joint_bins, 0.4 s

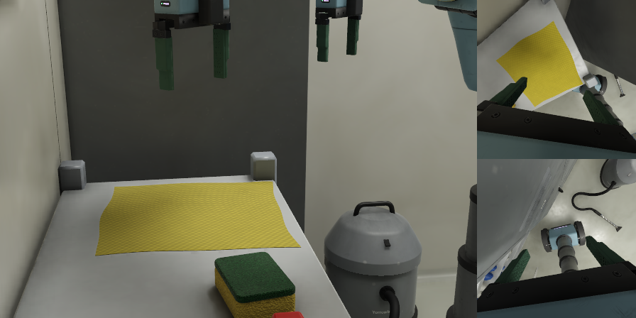R joints 88 13 -78 105 -89 102 -87, 357 12 1133, 0 0 -100, 0 -100 0, 110. L joints 6 100 -1 110 101 -92 20, 333 484 1154, 0 0 -100, 0 -100 0, 110. Torso joints 391. Camera -294 1190 1314, 59 -76 -29, -79 -61 -1

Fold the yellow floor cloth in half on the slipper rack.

128 128 128 128 128 128 128 255 124 128 128 131 127 132 143 241 128
